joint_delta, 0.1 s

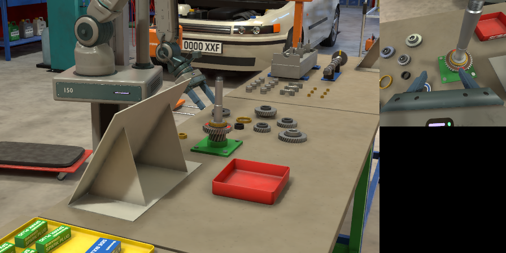R joints -76 34 -6 140 -2 -39 5, 221 446 931, 24 66 -71, 94 -35 0, 79. Torso joints 592. Base. Camera 2010 658 1420, -94 -14 -30, -15 99 1

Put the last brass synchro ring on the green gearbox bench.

R535521488448488532517497 B500500500
